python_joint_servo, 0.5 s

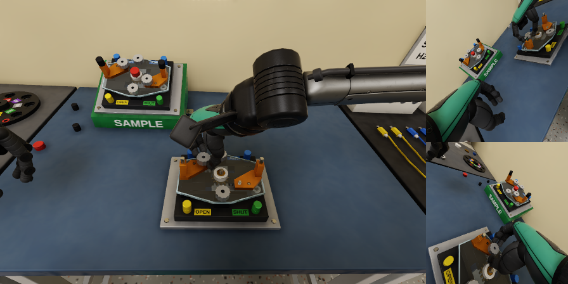R joints 123 59 -104 137 65 -66 65, 441 -99 80, 2 0 -100, 94 33 2, 27, tips 15 25 124, 24 69 126, 6 67 125, -10 43 56, -22 42 51. L joints 40 67 -11 133 82 -81 10, 428 204 110, 0 0 -100, -77 64 0, 21, tips 15 -28 125, 24 -65 126, 6 -64 126, -10 -40 66, -22 -39 60. Torso joints 181. Base. Head -16 32. Camera 175 -25 379, 69 -23 -69, -26 -96 5
right.servo_j([2.141, 1.031, -1.822, 2.384, 1.139, -1.153, 1.138])
right.gripper.move(0.027)
right.move_thumb(0.015, 0.025, 0.124)
right.move_index(0.024, 0.069, 0.126)
right.move_middle(0.006, 0.067, 0.125)
right.move_ring(-0.010, 0.043, 0.056)
right.move_little(-0.022, 0.042, 0.051)
left.servo_j([0.706, 1.177, -0.185, 2.325, 1.428, -1.421, 0.171])
left.gripper.move(0.021)
left.move_thumb(0.015, -0.028, 0.125)
left.move_index(0.024, -0.065, 0.126)
left.move_middle(0.006, -0.064, 0.126)
left.move_ring(-0.010, -0.040, 0.066)
left.move_little(-0.022, -0.039, 0.060)
torso.move(0.181)
base.move(0.000, 0.000, 0.000)
head.move(-0.273, 0.558)

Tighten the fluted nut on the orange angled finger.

right.servo_j([2.048, 1.114, -1.772, 2.140, 1.857, -0.890, -0.266])
right.gripper.move(0.030)
right.move_thumb(0.015, 0.024, 0.124)
right.move_index(0.024, 0.070, 0.126)
right.move_middle(0.006, 0.069, 0.125)
right.move_ring(-0.010, 0.041, 0.063)
right.move_little(-0.021, 0.039, 0.057)
left.servo_j([0.707, 1.176, -0.187, 2.325, 1.427, -1.422, 0.170])
left.move_little(-0.021, -0.039, 0.060)
head.move(-0.275, 0.556)
